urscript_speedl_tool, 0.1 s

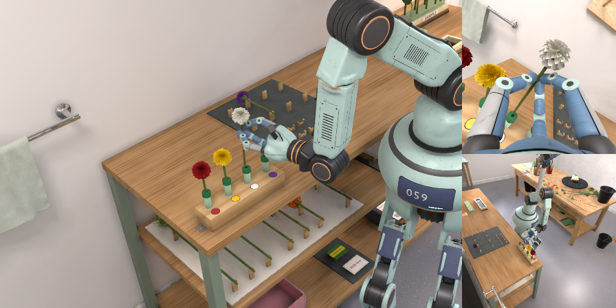R -42 786 1177, -78 -2 62, 62 -1 78, 4, tips 0 -12 147, 7 5 146, -6 5 147. Base. Camera 1001, -6 59 81, 100 10 0

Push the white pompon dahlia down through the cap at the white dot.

speedl(in_tool([-0.033, -0.005, 0.003, 0.00, 0.00, 0.00]), a=5)
rq_move(255)
set_thumb([0.000, 0.000, 0.000])
set_index([0.000, 0.000, 0.000])
set_middle([0.000, 0.000, 0.000])
set_base([0.000, 0.000, 0.00])
